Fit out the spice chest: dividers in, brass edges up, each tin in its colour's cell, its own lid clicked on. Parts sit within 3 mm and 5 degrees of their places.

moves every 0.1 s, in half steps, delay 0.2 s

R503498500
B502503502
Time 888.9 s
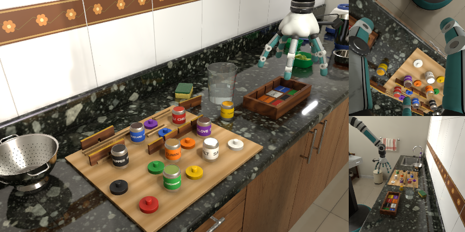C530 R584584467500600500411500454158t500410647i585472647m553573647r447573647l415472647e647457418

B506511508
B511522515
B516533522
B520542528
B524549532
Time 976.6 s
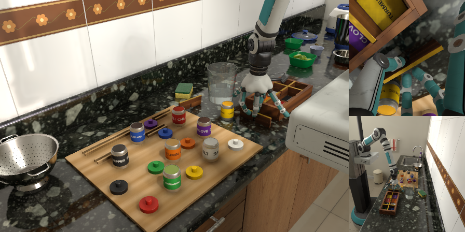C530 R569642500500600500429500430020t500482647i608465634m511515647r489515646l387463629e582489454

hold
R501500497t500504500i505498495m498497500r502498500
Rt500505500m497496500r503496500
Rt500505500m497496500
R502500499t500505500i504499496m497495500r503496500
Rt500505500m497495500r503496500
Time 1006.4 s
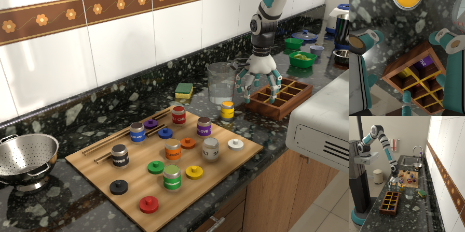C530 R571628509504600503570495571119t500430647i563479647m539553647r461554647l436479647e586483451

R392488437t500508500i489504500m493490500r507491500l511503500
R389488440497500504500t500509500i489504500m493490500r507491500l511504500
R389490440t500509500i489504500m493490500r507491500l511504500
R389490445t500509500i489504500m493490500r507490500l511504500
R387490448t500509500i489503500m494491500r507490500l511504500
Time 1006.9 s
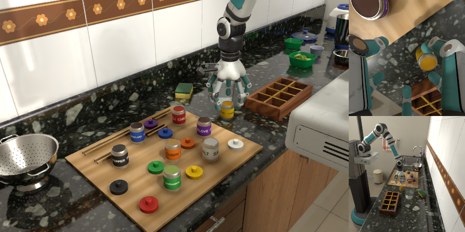C530 R537625490502600503570497571085t500443647i546485647m528538647r472539647l453485647e567479439

R386490451497500502500t500510500i495501500m497495500r503495500l506502500
R385490454t500511500i495501500m498497500r503496500l506502500
R384490459t500511500
R383492462499500503500t500503499i494502498m496495498r504494498l507502498
R382494465t500511496i483506493m489486493r511485493l518506493
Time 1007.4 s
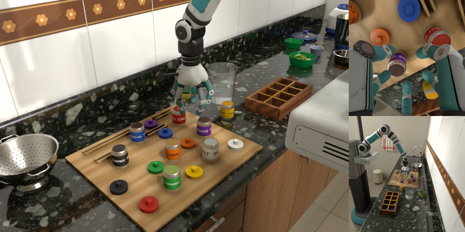C530 R505622477502600501570498571061t500459647i535488647m522530647r478530647l464488647e552482430

R384496468497500504500t500503500i500501500m500501500r500500499l501500500
R387496473t500505499i496501499m498497499r502497499l504501499
R405498482t500498502i509497503m506507503r494508503l491497503
R426502486t500499501
R452504492
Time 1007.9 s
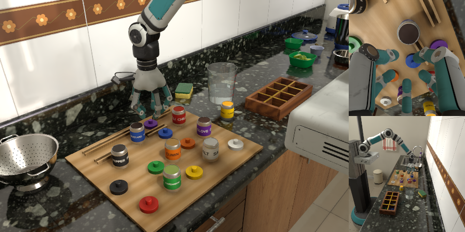C530 R473622469501600500570499571048t500465646i529491645m518525645r482524645l471491645e538494425

R473506497
R491504500
hold
hold
hold
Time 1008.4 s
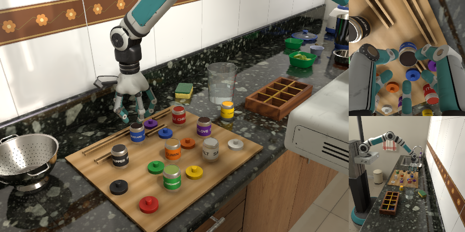C530 R465623468500600500570500571056t500464647i534489646m521529646r479529646l466489646e535499425

hold
R504498503
hold
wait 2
R504506500
R505518502
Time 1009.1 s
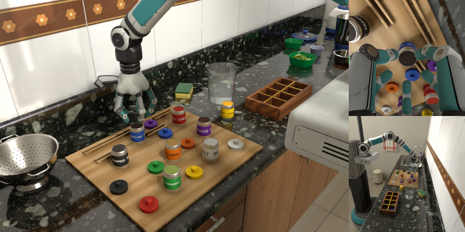C530 R465623468500600500570500571056t500464647i534489646m521529646r479529646l466489646e535499425

R504532503
R502540503
R503536501
R503528501
R502518499
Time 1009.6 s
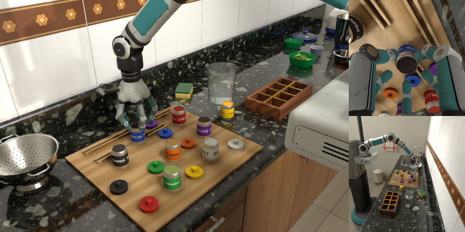C530 R466631469500600500570500571056t500464647i534489646m521529646r479529646l466489646e533504426

R503510498
hold
R503500501
R503498501
hold
